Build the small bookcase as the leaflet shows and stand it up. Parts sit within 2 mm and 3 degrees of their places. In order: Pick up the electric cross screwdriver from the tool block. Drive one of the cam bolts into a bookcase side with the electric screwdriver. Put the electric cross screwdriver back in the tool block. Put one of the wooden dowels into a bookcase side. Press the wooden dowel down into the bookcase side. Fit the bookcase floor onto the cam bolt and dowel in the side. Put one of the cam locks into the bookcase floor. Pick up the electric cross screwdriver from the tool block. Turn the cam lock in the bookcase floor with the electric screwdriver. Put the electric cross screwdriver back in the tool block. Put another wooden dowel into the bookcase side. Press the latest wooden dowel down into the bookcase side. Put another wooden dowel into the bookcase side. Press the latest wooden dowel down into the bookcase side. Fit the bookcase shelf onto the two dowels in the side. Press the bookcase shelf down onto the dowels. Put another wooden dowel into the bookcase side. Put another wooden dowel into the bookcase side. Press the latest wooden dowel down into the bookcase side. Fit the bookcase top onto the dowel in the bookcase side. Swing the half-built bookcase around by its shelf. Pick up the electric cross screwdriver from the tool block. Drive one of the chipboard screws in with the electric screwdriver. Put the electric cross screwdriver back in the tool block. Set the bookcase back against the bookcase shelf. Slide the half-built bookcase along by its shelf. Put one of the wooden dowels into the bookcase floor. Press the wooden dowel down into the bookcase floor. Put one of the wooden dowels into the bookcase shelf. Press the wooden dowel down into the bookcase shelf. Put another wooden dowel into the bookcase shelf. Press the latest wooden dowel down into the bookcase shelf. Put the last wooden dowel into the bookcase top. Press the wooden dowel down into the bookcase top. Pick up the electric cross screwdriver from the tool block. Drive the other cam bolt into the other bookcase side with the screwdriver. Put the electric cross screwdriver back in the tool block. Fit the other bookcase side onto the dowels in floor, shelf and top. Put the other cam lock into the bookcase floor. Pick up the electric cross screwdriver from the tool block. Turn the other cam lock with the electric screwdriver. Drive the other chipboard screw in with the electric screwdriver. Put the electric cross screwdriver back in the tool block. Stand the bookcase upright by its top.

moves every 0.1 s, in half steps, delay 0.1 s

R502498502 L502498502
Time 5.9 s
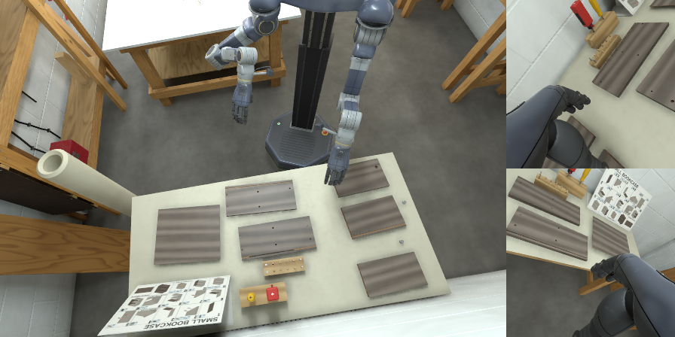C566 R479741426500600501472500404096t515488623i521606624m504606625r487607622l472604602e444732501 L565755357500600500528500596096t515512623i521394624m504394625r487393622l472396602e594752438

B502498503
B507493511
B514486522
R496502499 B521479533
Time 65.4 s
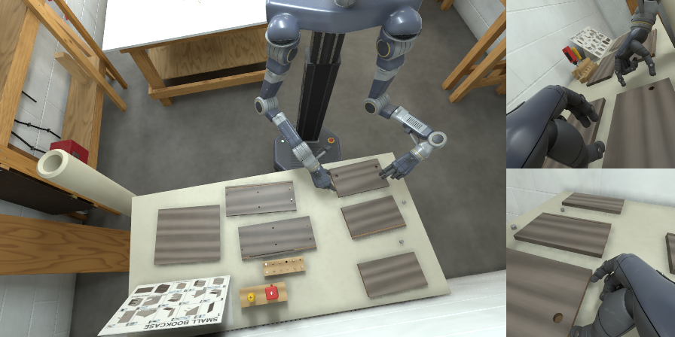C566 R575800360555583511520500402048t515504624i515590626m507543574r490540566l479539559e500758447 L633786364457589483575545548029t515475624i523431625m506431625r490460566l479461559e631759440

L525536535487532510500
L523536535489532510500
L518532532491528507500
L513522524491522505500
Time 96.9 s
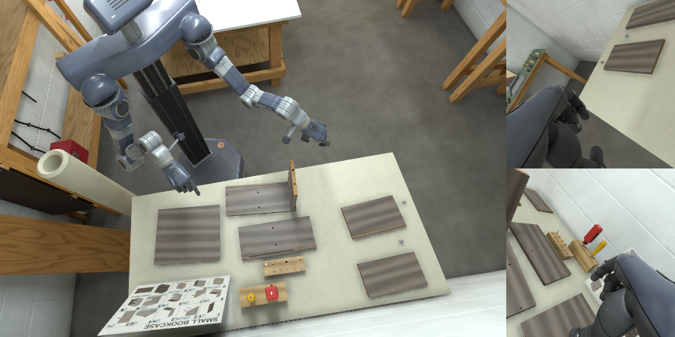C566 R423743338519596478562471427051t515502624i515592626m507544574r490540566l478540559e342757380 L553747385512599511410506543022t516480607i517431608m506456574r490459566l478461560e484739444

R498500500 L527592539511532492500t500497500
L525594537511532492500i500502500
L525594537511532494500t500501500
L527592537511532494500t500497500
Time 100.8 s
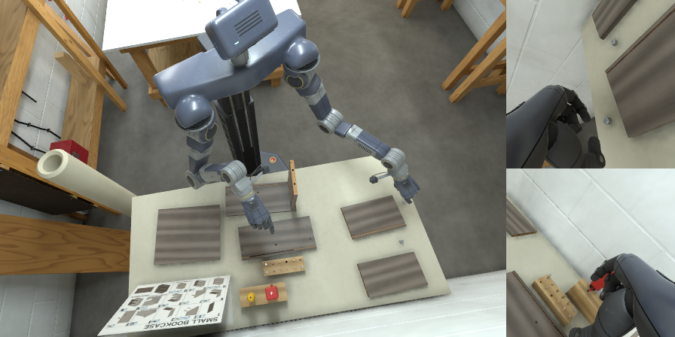C566 R500743299514596475548471417051t515502624i515592626m507544574r490540566l478540559e428757355 L653791337532593515459500591012t518472607i518434608m506456574r490460566l479461560e574750411

B524517494
B517512495
B509506497
hold
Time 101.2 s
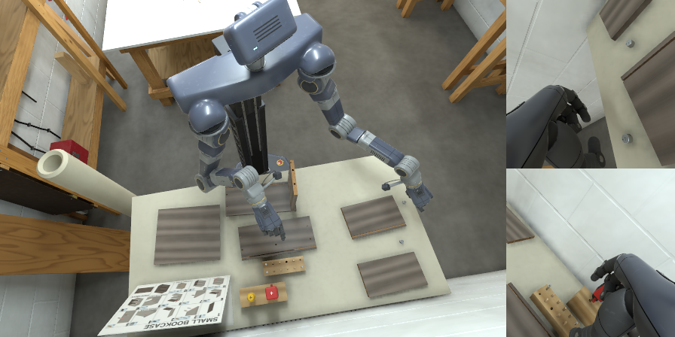C566 R507743294514596475547471416051t515502624i515592626m507544574r490540566l478540559e435757351 L660791331533593514461500592012t518472607i518434608m506456574r490460566l479461560e583750405

hold
hold
hold
hold
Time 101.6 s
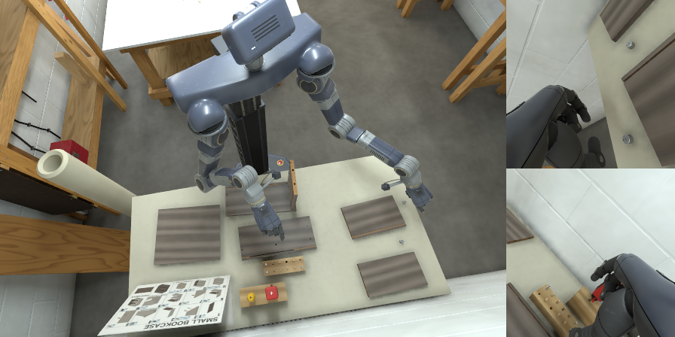C566 R506743295514596475547471417051t515502624i515592626m507544574r490540566l478540559e435757351 L659790331533593514461500592012t518472607i518434608m506456574r490460566l479461560e582750405

hold
hold
hold
hold
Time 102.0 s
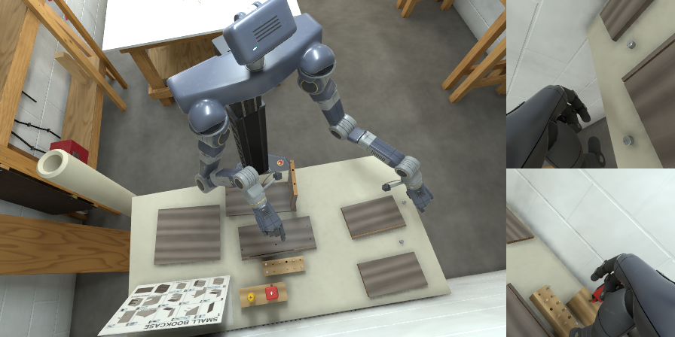C566 R506743295514596475547471417051t515502624i515592626m507544574r490540566l478540559e435757351 L660791331533593514461500592012t518472607i518434608m506456574r490460566l479461560e583750405

hold
L497520508
L496540517
L494544519500498500500
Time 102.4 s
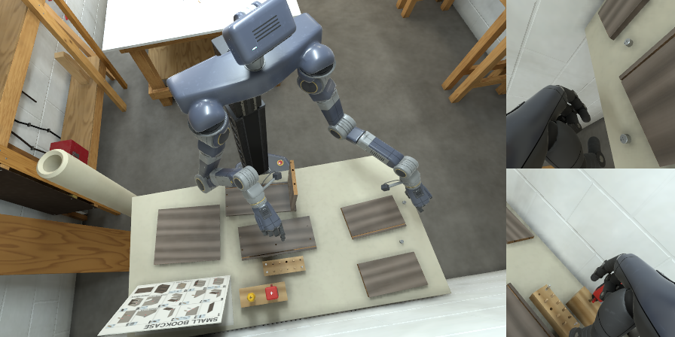C566 R506743295514596475547471417051t515502624i515592626m507544574r490540566l478540559e435757351 L659795332533593514461500592012t518472607i518434608m506456574r490460566l479461560e581751406

L494536517
L496524513
hold
hold
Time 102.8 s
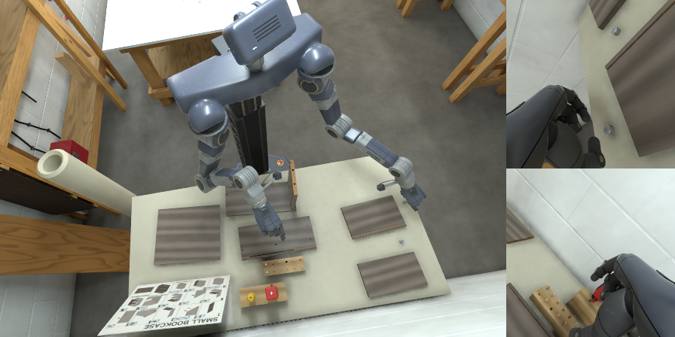C566 R506743295514596475547471417051t515502624i515592626m507544574r490540566l478540559e435757351 L659801335533593514460500592012t518472607i518434608m506456574r490460566l479461560e580752408

L498498500
L498498500500502500500
L498498500500510498500
L498498500500518498500
L498498500498524500500
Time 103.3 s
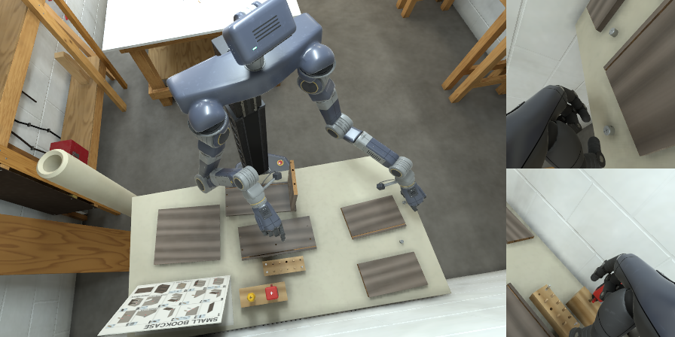C566 R506743295514596475547471417051t515502624i515592626m507544574r490540566l478540559e435757351 L659801334534593512467500594012t518472607i518434608m506456574r490460566l479461560e580752408

L500496500498530500500
L500496502500534500500
L498498500500534500500
L498500502500532500500
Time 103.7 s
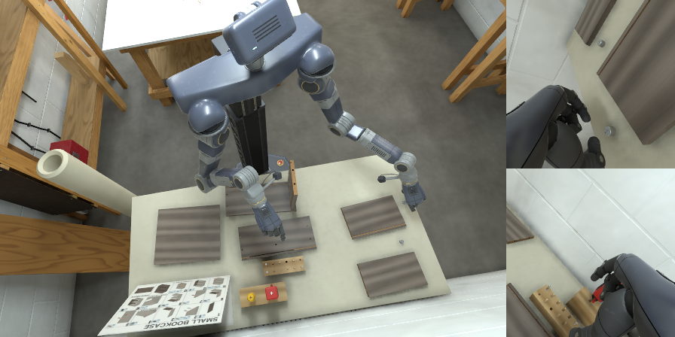C566 R506743295514596475547471417051t515502624i515592626m507544574r490540566l478540559e435757351 L659801334536593503490500599012t518472607i518434608m506456574r490460566l479461560e583750410

L498498500500532500500
L498498500500526500500
L498498500500520500500
hold
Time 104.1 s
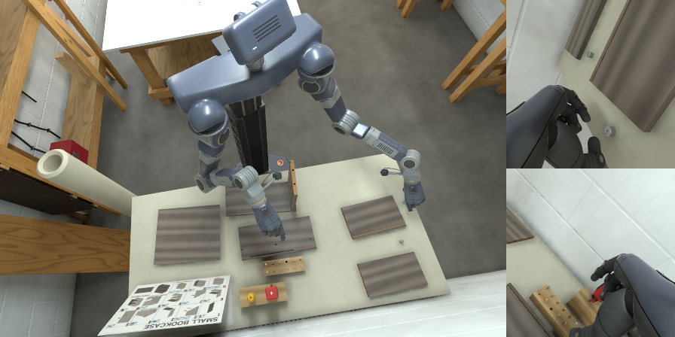C566 R506743295514596475547471417051t515502624i515592626m507544574r490540566l478540559e435757351 L659801334536593496510500600012t518472607i518434608m506456574r490460566l479461560e587748410

hold
hold
L498514502500502500500
L499528504
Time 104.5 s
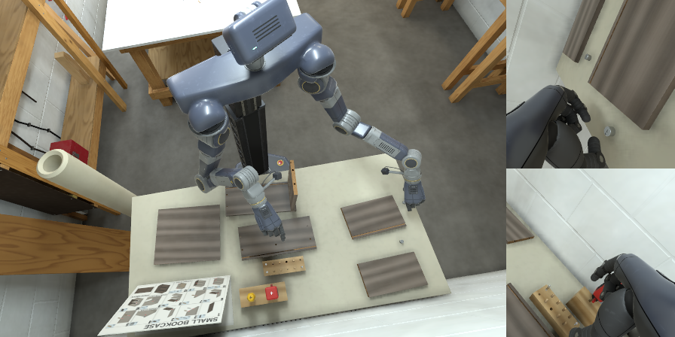C566 R506743295514596475547471417051t515502624i515592626m507544574r490540566l478540559e435757351 L659802334536593496511500599012t518472607i518434608m506456574r490460566l479461560e587748410

L499528504
L498524502
L498520502
L498516502
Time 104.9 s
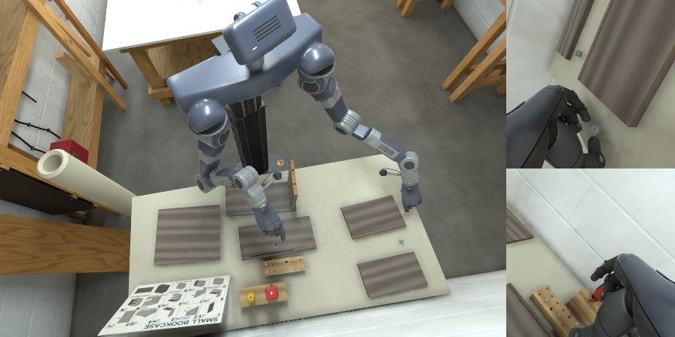C566 R506743295514596475547471417051t515502624i515592626m507544574r490540566l478540559e435757351 L659808334535593496512500599012t518472607i518434608m506456574r490460566l479461560e587747409

L498508500
hold
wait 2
Lt500495499i500505500
L498498502
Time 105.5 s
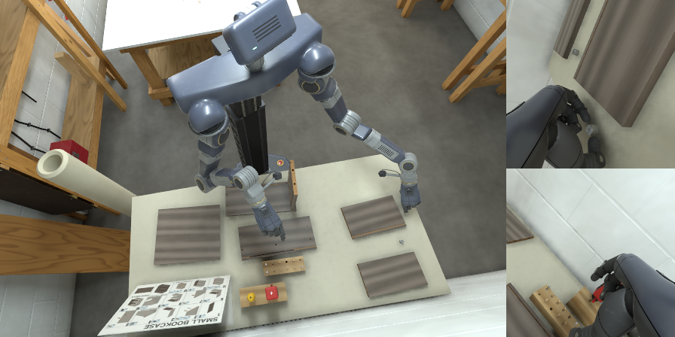C566 R506743295514596475547471417051t515502624i515592626m507544574r490540566l478540559e435757351 L659809334536593496512500599012t518472607i518434608m506456574r490460566l479461560e587747409

Li500505500
Lt500498500i501505500
Li501505500
Lt500498500i501505500
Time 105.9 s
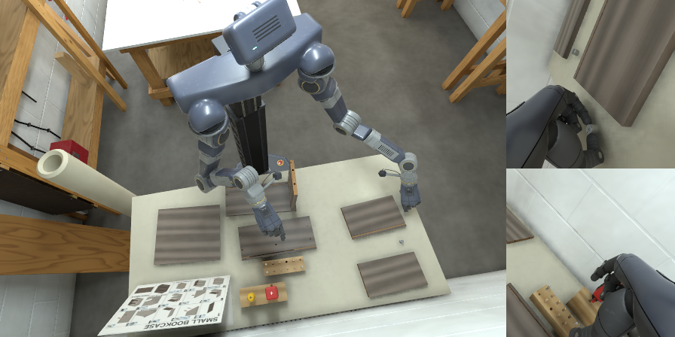C566 R506743295514596475547471417051t515502624i515592626m507544574r490540566l478540559e435757351 L659809334536593496512500599004t518467606i518440608m506456574r490460566l479461560e587747409

Lt500501499i500501499
Lt500498498i500502498m500500498r500499498l500500498
Lt500496498i500503497m500500497r500500497l501500497
Lt501496498m500500497r500500497
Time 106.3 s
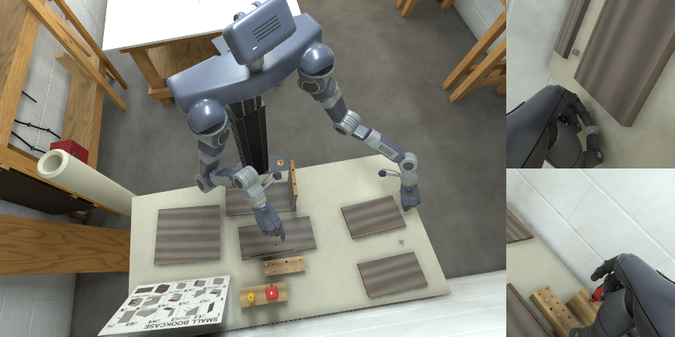C566 R506743295514596475547471417051t515502624i515592626m507544574r490540566l478540559e435757351 L659809334536593496512500599003t517467606i518442607m506456573r490460565l479461559e587747409

Lt501495498i501505498m500500497r500500497l501499497
Li501506498m500500497r500500497
Lt500496499m500500497r500500497l500500498
Lt500498500i501504499m500500497r500500497l500500498
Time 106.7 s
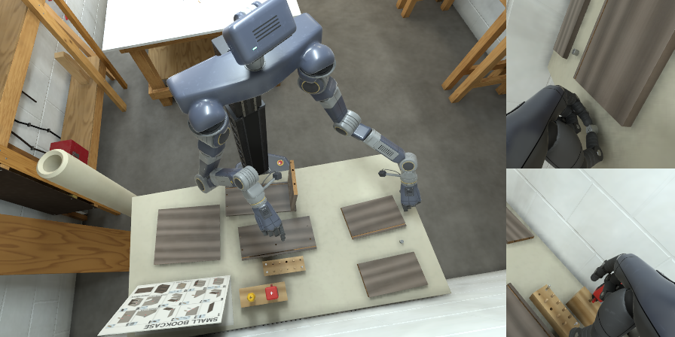C566 R506743295514596475547471417051t515502624i515592626m507544574r490540566l478540559e435757351 L659809334536593496512500599002t518466606i518442608m506456569r490460561l479460555e587747409

Lm500500497l500500498
L498496500t500498499r500499498l500499498
L498494500
L498488502
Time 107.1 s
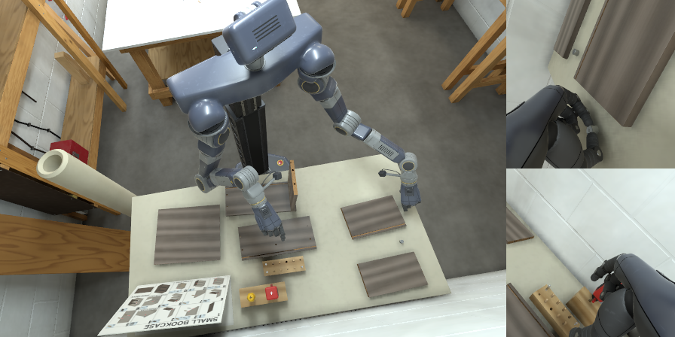C566 R506743295514596475547471417051t515502624i515592626m507544574r490540566l478540559e435757351 L659809334536593496512500599002t518466606i519442608m506456566r490459558l479460553e587747409

L498482502
L498478502
L498474502i500504498m500499499r500499500
L498472502
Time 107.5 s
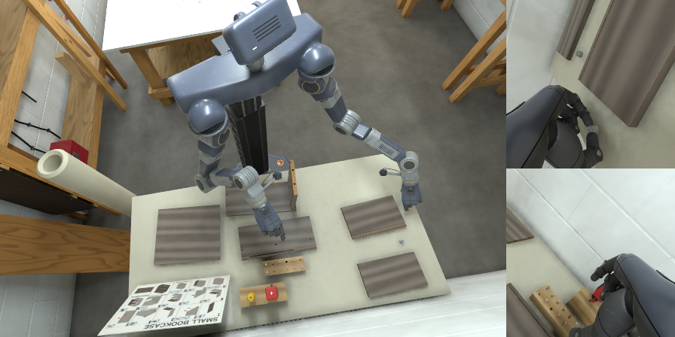C566 R506743295514596475547471417051t515502624i515592626m507544574r490540566l478540559e435757351 L659805334536593496512500599002t518466606i519442608m506456566r490459558l479459553e587748410

L498470500t500497498i500504497r499499499
L498478500m500500499l500499499
L498488500
Lm500500499r500499499
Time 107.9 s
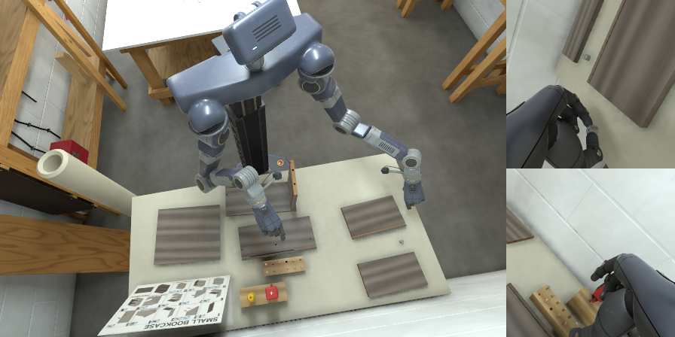C566 R506743295514596475547471417051t515502624i515592626m507544574r490540566l478540559e435757351 L659800334536593496512500599003t518466606i518442608m506455565r490458557l478459552e587748410

Lt500499499i501504498
Lm500500501r500500501l501500501
L498488502
L498468502l500501501
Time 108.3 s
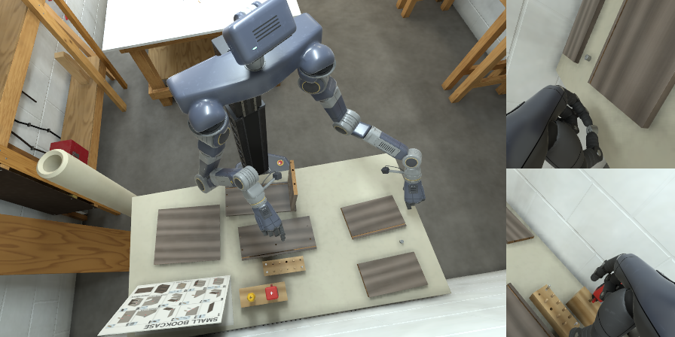C566 R506743295514596475547471417051t515502624i515592626m507544574r490540566l478540559e435757351 L659800334536593496512500599003t518466606i519442608m506455565r490458557l479458552e587748410

L498454500
L498452500
L498466502
L498484502
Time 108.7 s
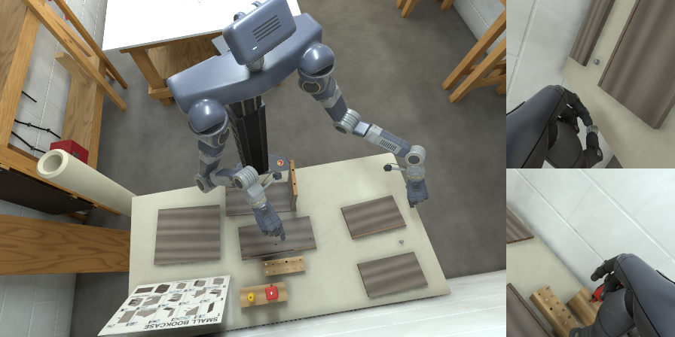C566 R506743295514596475547471417051t515502624i515592626m507544574r490540566l478540559e435757351 L659791334536593496512500599003t518466606i519442608m506455565r490458558l478459553e588747411

hold
hold
B499499499
L498498500 B494493490
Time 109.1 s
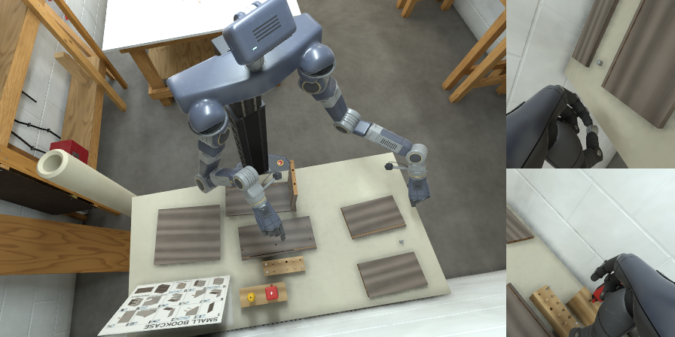C566 R506743295514596475547471416051t515502624i515592626m507544574r490540566l478540559e435757351 L659790334536593496512500599003t518466606i519442608m506455565r490458558l478459553e588747411

B485481474
B475470457
B468464448
B468464448
